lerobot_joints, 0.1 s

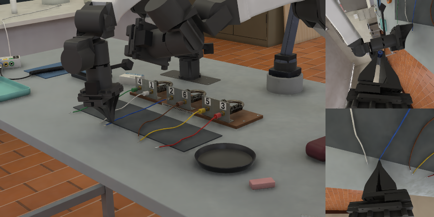R joints 14 52 53 74 86 -10, 489 -186 839, 1 7 -100, -42 91 6, 0. L joints 21 47 53 25 24 34, 506 -53 1021, -2 -97 -24, 41 21 -89, 11. Camera 1302 758 1293, -68 -65 -33, -68 73 -4
{"right_j1.pos": 14.5, "right_j2.pos": 51.9, "right_j3.pos": 52.6, "right_j4.pos": 73.8, "right_j5.pos": 86.2, "right_j6.pos": -10.1, "right_grip.pos": 0, "left_j1.pos": 21.5, "left_j2.pos": 47.1, "left_j3.pos": 53.1, "left_j4.pos": 24.5, "left_j5.pos": 24.5, "left_j6.pos": 34.1, "left_grip.pos": 15}

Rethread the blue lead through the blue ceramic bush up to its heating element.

{"right_j1.pos": 14.0, "right_j2.pos": 51.2, "right_j3.pos": 54.4, "right_j4.pos": 72.2, "right_j5.pos": 87.3, "right_j6.pos": -3.3, "right_grip.pos": 0, "left_j1.pos": 21.5, "left_j2.pos": 47.1, "left_j3.pos": 53.1, "left_j4.pos": 24.5, "left_j5.pos": 24.5, "left_j6.pos": 34.1, "left_grip.pos": 10}
